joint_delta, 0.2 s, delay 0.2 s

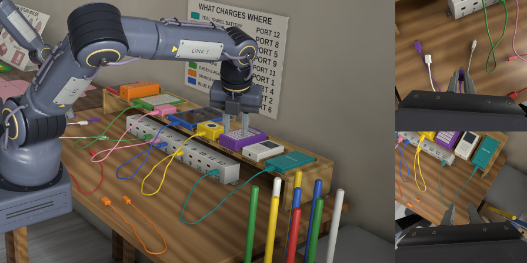R joints 86 28 76 88 -33 68 -45, 444 -446 263, 28 20 -94, 56 -83 0, 30. L joints 47 26 23 120 -32 16 -32, 418 319 81, 33 -18 -93, -49 -87 0, 13. Torso joints 539. Base. Camera -403 -1260 696, 62 70 -35, 76 -65 5

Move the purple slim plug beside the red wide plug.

R498501498499498500501500 L604474613639454497349487 B500500500
